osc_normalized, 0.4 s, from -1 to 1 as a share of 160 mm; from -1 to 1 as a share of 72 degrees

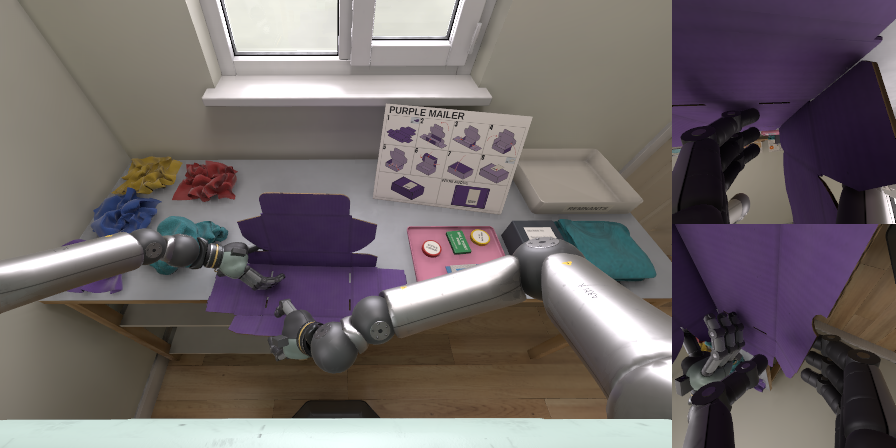R 343 127 819, 39 54 -75, -84 -12 -53, 42, tips 0 -28 145, 23 31 148, 0 32 147, -23 26 146. L 511 163 800, 14 -82 -56, 99 7 14, 54, tips 0 37 145, 23 -35 147, 0 -35 147, -23 -35 147. Base. Head 0 52. Camera 124 -1 1481, 62 0 -79, 0 -100 0

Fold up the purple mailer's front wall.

[0.211, 0.078, 0.093, -0.078, 0.128, -0.104, 0.67, 0.000, 0.000, 0.000, 0.000, -0.017, -0.007, 0.000, -0.021, -0.007, 0.000, 0.000, 0.000, 0.000, 0.000, 0.000, 0.000, 0.000, 0.000, 0.17, 0.000, 0.000, 0.000, 0.000, 0.000, 0.000, 0.000, 0.000, 0.000, 0.000, 0.000, 0.000, 0.000, 0.000, 0.000, 0.000, 0.000]
